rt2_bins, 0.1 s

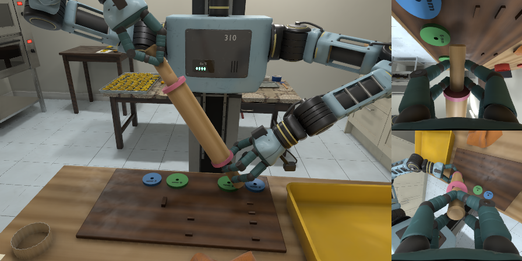R 403 -128 350, 1 54 -84, 30 -80 -51, 0, tips 19 -4 129, 19 5 130, -19 4 130, -19 -5 130. L 408 42 93, -1 -76 -65, 100 -1 0, 20, tips 18 19 131, 19 -17 131, -19 -18 131, -19 18 130. Base. Camera 943 -13 457, -89 -6 -44, -7 100 1

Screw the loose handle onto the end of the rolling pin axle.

0 128 128 128 128 128 128 255 128 118 134 128 140 139 128 140 139 128 116 139 128 128 128 128 128 128 243 128 128 128 128 128 128 128 128 128 128 128 128 128 128 128
